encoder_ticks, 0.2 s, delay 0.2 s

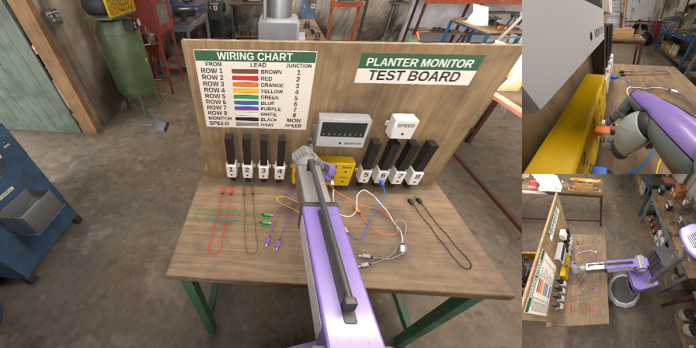R joints 12 86 158 -43 -68 128, 749 -268 992, 56 -18 -81, -43 -90 -10, 0, tips 11 37 121, 15 66 123, 7 33 70, -8 28 65, -17 31 56. Torso joints 705. Base. Camera 39 154 1692, 72 -14 -67, -19 -98 0
2179,3024,158,1561,1272,3503,0,11,37,121,15,66,123,7,33,70,-8,28,65,-17,31,56,705,0,0,2048

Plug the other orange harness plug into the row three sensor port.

2272,3045,67,1668,1426,3222,14,14,24,122,15,72,123,7,34,79,-9,30,74,-17,31,67,705,0,0,2048
